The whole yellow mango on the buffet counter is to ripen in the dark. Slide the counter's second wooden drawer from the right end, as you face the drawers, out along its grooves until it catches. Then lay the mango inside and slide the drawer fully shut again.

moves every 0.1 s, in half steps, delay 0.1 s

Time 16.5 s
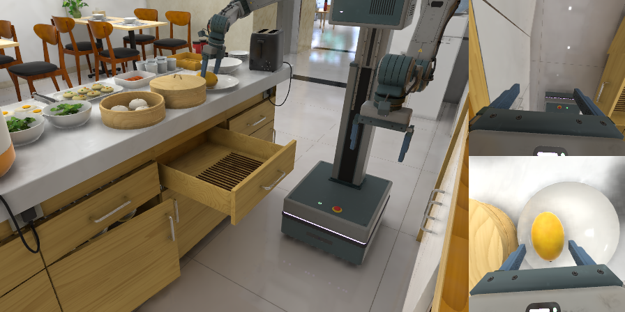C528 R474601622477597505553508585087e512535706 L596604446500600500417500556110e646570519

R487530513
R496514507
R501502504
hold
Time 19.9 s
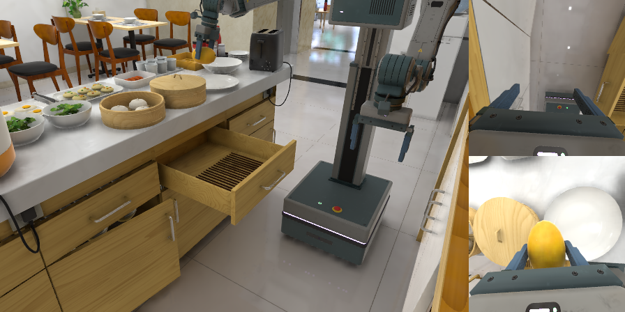C528 R469575606479598493550517585071e507539695 L596604446500600500417500556110e646570519

R509466389488496509500
R520490382491496512500
R530514382491498516500
R539534386494498520500
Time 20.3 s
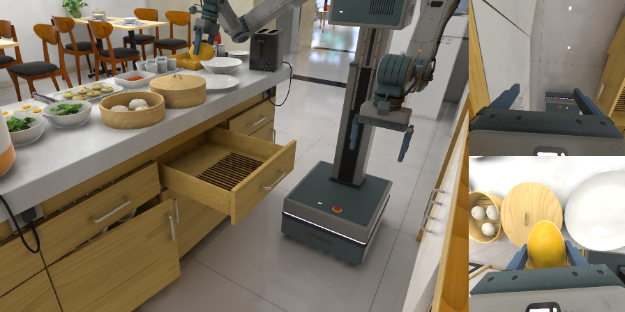C528 R470572589475596486547524585071e510559676 L596604446500600500417500556110e646570519

R548552398499500521500
R555564409505502519500
R562578422512506516500
R569588435521510510500
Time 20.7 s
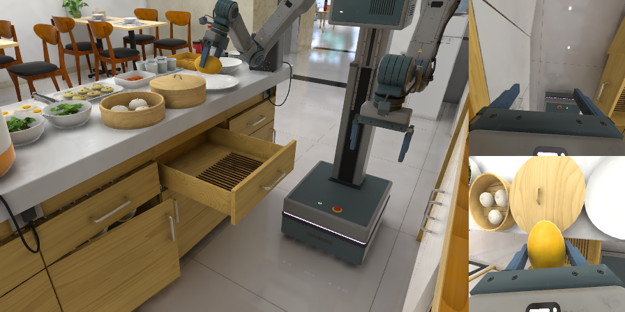C528 R478581571464592486544530585071e525580649 L596604446500600500417500556110e646570519

R572594448528512506500
R571590463533514501500
R564576475531512499500
R552556486526510498500
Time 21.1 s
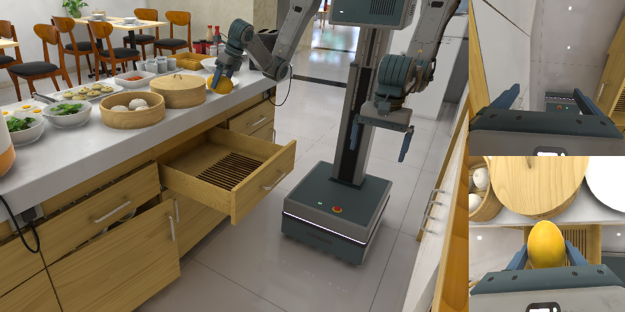C528 R489597562462592504549517585071e549592628 L596604446500600500417500556110e646570519

R535534492516506500500
R518516498
R508504500502500501500
R503498503
